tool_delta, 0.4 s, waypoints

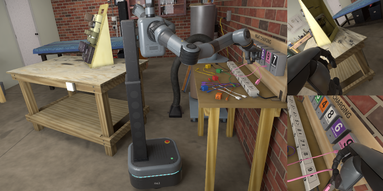R 644 368 1242, 13 99 -4, 88 -9 47, 0, tips 17 37 108, 24 49 109, 6 45 64, -14 43 56. L 141 377 2034, -7 98 17, 85 14 -51, 14, tips 17 -25 108, 26 -67 109, 6 -44 75, -13 -40 66. Base. Camera 1438, -3 39 92, 100 8 0

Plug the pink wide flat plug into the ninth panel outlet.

R501500497500500500500t501509495i499490493m500500500r500500500 L500500500500500500499t500500500i500500500m500499500r500500500 B500500500
